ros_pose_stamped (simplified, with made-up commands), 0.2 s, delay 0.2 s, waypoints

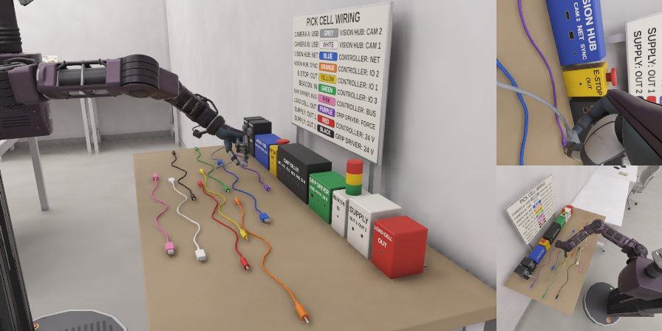R 633 -213 68, 5 -58 -81, 100 8 0, 5, tips 13 27 104, 13 52 106, 5 37 53, -8 35 48, -18 35 43. Base. Camera 241 -1301 417, 34 89 -30, 93 -36 -2
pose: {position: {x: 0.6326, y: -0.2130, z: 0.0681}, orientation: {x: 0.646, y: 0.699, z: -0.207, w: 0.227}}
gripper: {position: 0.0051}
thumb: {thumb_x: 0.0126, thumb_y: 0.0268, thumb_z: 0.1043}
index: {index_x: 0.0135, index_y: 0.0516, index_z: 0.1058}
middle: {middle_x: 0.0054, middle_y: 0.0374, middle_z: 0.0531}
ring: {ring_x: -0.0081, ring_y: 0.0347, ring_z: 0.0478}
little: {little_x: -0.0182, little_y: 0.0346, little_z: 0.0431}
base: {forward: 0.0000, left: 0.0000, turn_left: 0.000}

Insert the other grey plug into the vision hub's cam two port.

pose: {position: {x: 0.6170, y: -0.1426, z: 0.0781}, orientation: {x: 0.459, y: 0.833, z: -0.146, w: 0.271}}
gripper: {position: 0.0000}
thumb: {thumb_x: 0.0145, thumb_y: 0.0427, thumb_z: 0.0989}
index: {index_x: 0.0160, index_y: 0.0354, index_z: 0.0992}
middle: {middle_x: 0.0053, middle_y: 0.0374, middle_z: 0.0538}
ring: {ring_x: -0.0086, ring_y: 0.0358, ring_z: 0.0467}
little: {little_x: -0.0180, little_y: 0.0350, little_z: 0.0428}
base: {forward: 0.0002, left: -0.0005, turn_left: 0.000}
